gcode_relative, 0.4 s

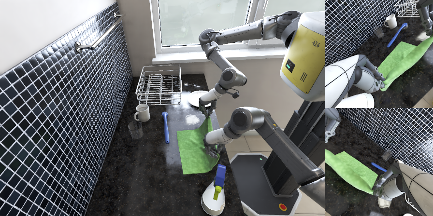R 488 7 1004, -5 0 -100, 100 9 -5, 0, tips 17 42 135, 26 54 136, 3 51 134, -11 50 131. L 488 243 1004, -16 3 -99, -97 17 17, 0, tips 17 -41 135, 26 -55 136, 8 -54 137, -11 -51 132. Camera 650 690 1633, 9 -76 -64, -100 -5 -8

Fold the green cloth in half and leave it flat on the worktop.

T1 G91 G1 X-4.4 Y0.6 Z-4.8 A0.0 B0.3 C0.1 S0.0
T2 G91 G1 X-3.4 Y0.4 Z-5.0
T2 M100 (thumb) 0.0 0.0 1.0
